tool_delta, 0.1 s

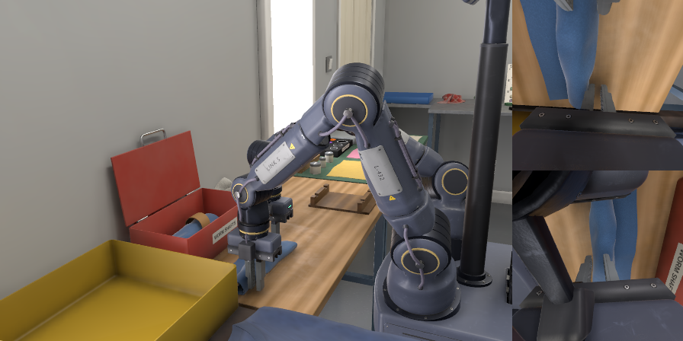R 13 499 1060, 0 100 0, -89 0 46, 21. L -20 541 951, 0 100 0, 89 0 -46, 11. Camera 560, -1 28 96, 100 4 0

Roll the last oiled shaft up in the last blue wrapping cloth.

R500492500500500500500 L500500500500500500500
